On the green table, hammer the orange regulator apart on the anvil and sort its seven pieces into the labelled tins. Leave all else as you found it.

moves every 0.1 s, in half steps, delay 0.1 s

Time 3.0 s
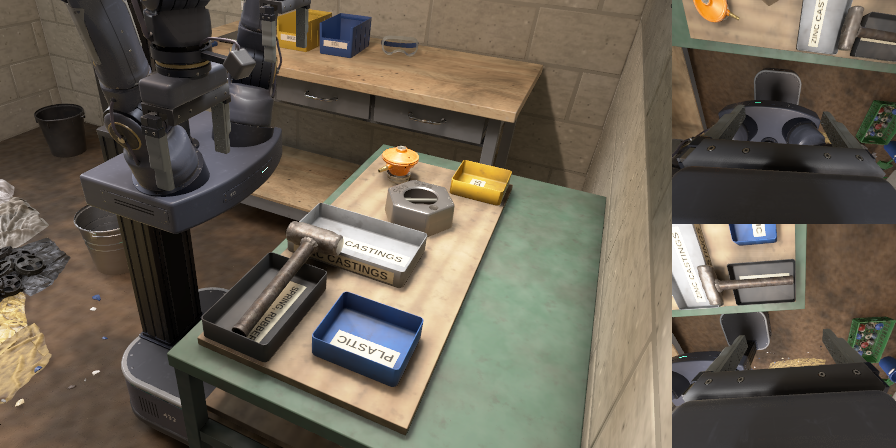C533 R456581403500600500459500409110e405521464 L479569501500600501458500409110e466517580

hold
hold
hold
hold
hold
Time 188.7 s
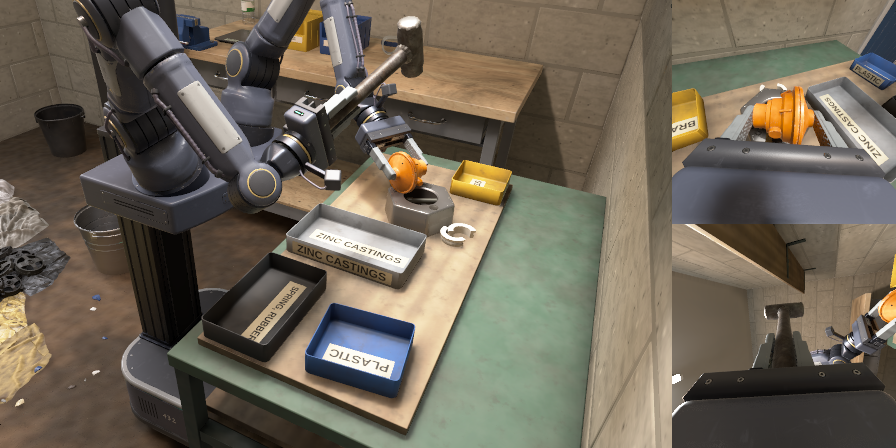C533 R511579458563469571518595526025e428539438 L544625494551546427418500442081e494530570

R508426504524502479500
R494326485546506464500
R484328480548504457500
R492528496502498499500
R506704523455494538500
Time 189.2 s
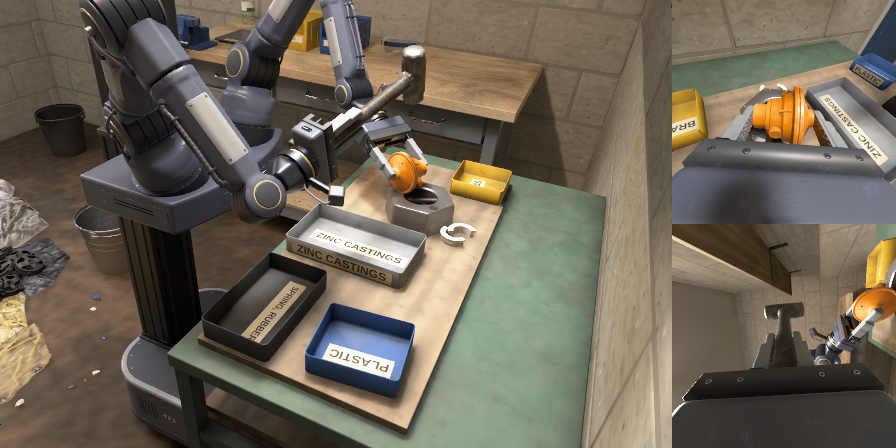C533 R513579457563468571516595528025e428540437 L544625494551546427418499442081e494530570

R510646525469496529500
R506428508521500478500e493480512
R494324487543504464500e461458521
R485324481549502455500e464474508
R493530497502496496500e509514484
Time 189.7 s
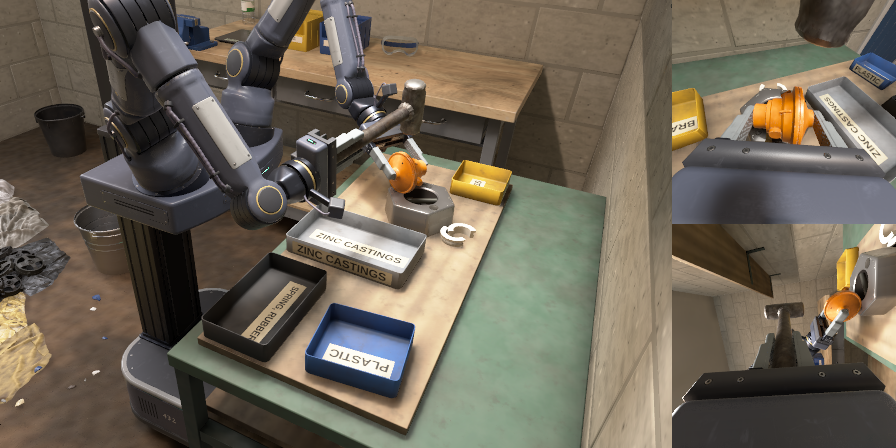C533 R514587459565480573509598520025e430539438 L544625494551546427418499442081e494530570

R507708522455494538500e550532485
R510650525469496529500e532516493
R506436508521500481500e487488502
R494328487546502461500e455468509
R485324478549502455500e461478503
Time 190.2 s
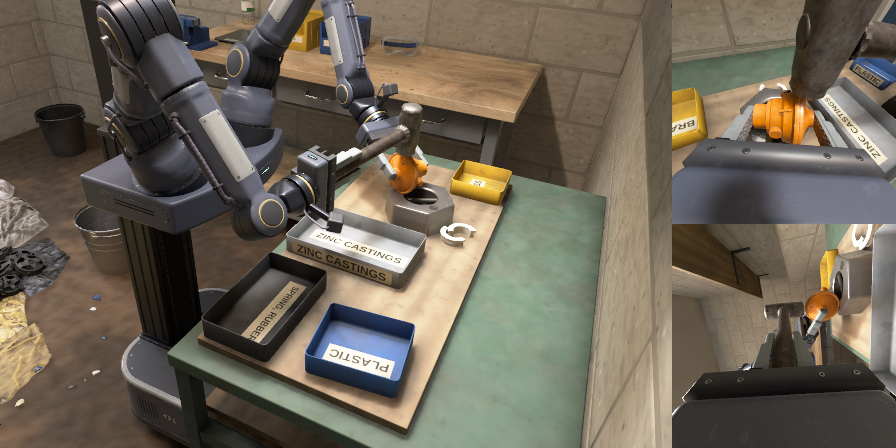C533 R514599459565491575500599511025e433542437 L544625494550547427418499442081e494530570

R492526498502498496500e508512487
R506706523455494538500e550532485
R510650525469496529500e534518494
R506438508521500481500e488488503
R494326487546502461500e455468509
